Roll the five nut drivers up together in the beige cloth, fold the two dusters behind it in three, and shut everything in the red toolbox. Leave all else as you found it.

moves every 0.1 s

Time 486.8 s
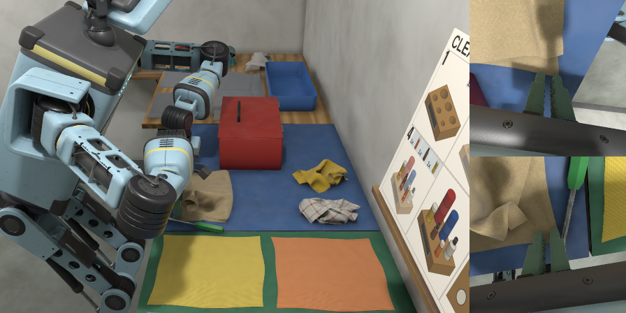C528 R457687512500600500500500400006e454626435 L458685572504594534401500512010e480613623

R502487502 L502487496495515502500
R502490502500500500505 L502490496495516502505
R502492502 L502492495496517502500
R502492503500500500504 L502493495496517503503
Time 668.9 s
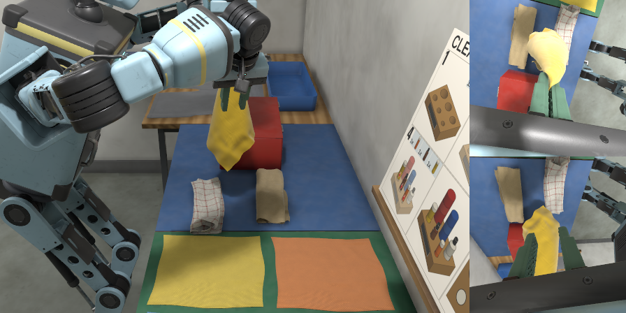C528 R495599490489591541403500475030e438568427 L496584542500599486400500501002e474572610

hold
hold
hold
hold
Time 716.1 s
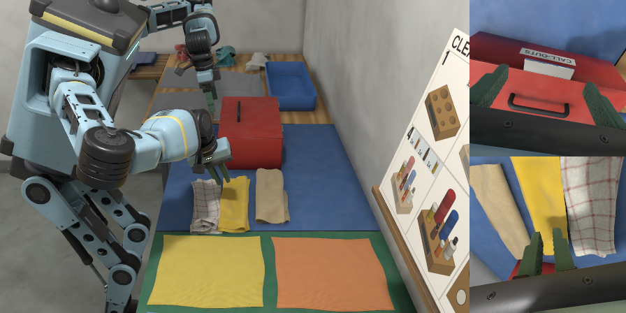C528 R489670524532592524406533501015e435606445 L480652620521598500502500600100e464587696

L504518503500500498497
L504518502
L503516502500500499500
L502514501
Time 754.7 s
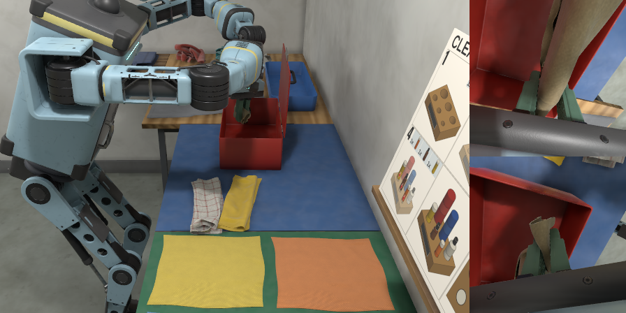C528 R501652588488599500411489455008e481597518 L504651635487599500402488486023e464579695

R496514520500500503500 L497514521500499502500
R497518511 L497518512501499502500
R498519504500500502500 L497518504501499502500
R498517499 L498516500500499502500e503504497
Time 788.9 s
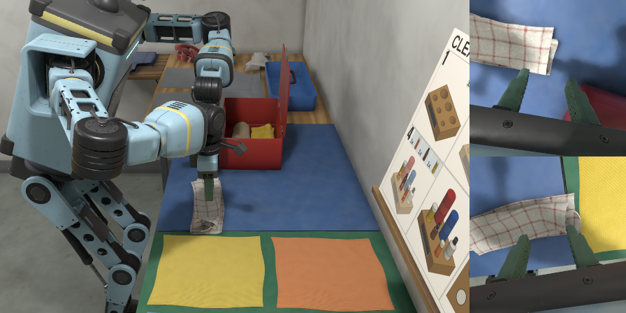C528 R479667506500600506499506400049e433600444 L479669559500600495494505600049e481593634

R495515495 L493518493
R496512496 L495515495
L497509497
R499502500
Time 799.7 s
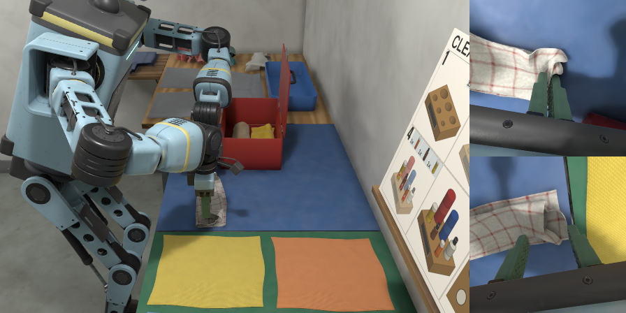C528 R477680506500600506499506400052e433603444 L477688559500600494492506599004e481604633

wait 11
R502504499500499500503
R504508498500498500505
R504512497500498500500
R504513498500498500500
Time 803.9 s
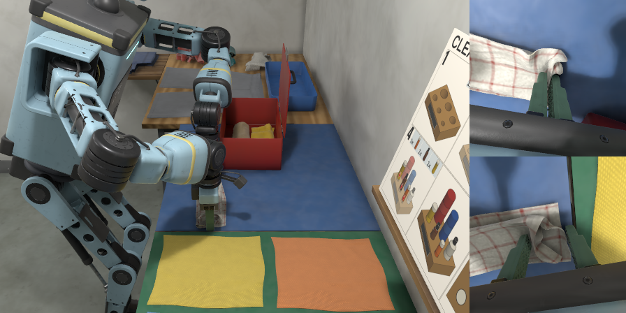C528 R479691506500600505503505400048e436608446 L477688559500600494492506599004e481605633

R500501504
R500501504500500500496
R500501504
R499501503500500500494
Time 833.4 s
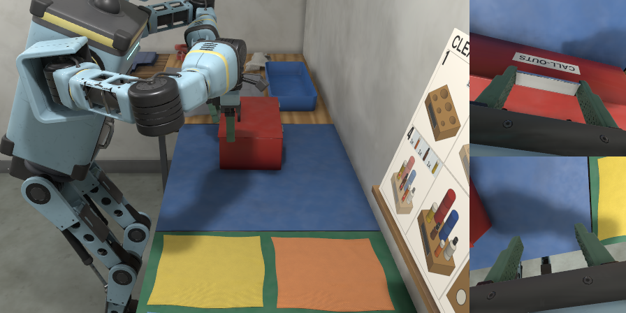C528 R493636529500600500499500400070e458586462 L483662621525597500503500600080e466587694

hold
hold
L498503499500500501512
L498502499500500501520
hold
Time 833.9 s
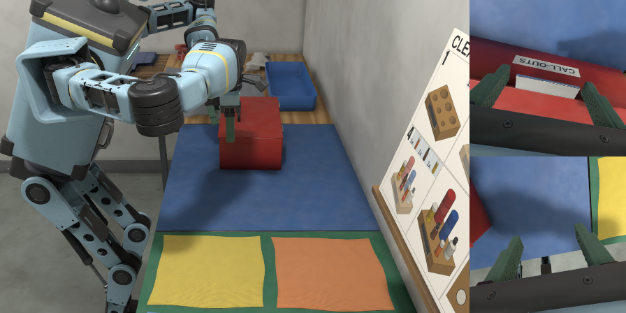C528 R493636529500600500499500400070e458586462 L482663620524597500503500600100e466587694

L501497501
L498489501
L494480501
L491472501500500501500
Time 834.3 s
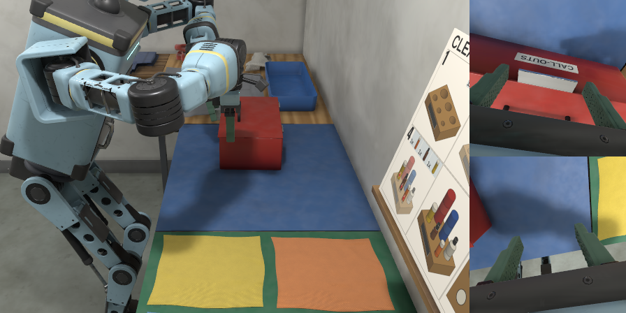C528 R493636529500600500499500400070e458586462 L481659620524597499503500600100e465585695

L490467503500499504500
L489466505500499506500e490479506
L489467506500499507500e489479506
L490470506500499507500
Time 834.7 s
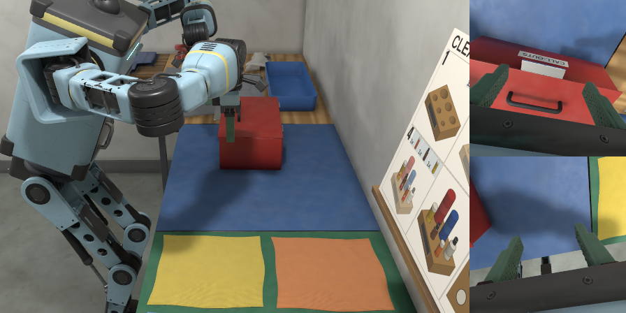C528 R493636529500600500499500400070e458586462 L476644622517599499502500600100e461577698

L491473505501500507500
L492480505501500507500
L495482504500499505500
L497490502
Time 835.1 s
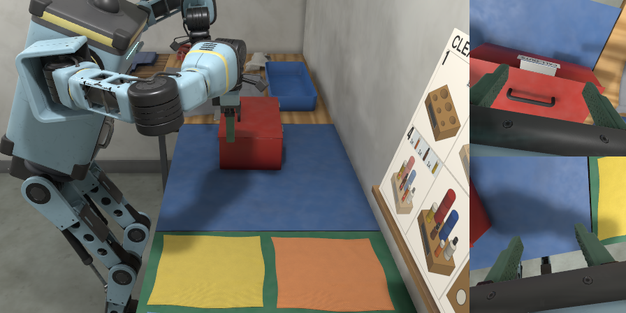C528 R493636529500600500499500400070e458586462 L473635624508600500501500600100e457572700

hold
L500500500
hold
hold
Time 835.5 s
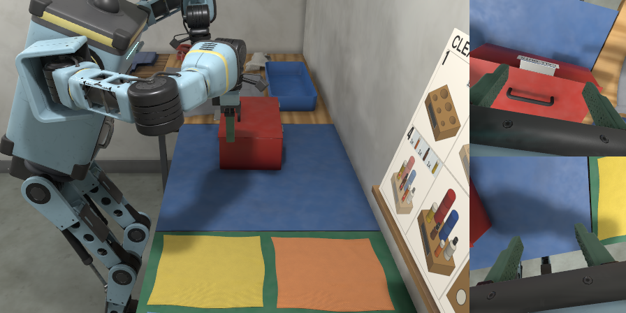C528 R493636529500600500499500400070e458586462 L472633625507600500501500600100e457572700

hold
hold
hold
hold
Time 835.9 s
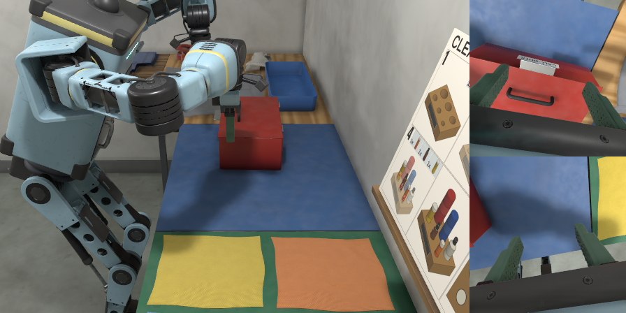C528 R493636529500600500499500400070e458586462 L472633625507600500501500600100e457572700

done
